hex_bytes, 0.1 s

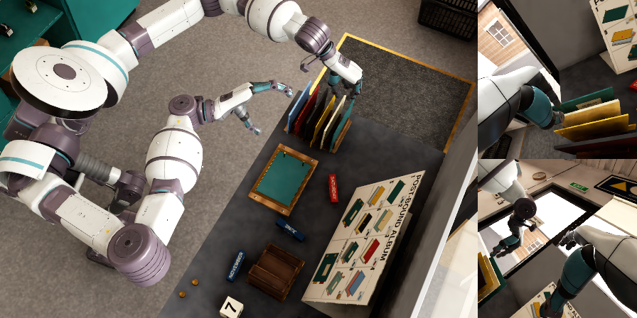R 79 1206 825, 86 49 -16, 51 -80 31, 119, tips 22 -22 146, 30 139 148, 6 139 150. L 324 1351 989, 9 99 -6, -95 10 30, 4, tips 21 -41 153, 24 -75 154, 9 -55 93. Base. Camera 2372, -1 87 49, 100 1 0

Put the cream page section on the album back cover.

800800800800800800000800800800800800800800800800800805813800800800F6C800800800800800800800800800800800800
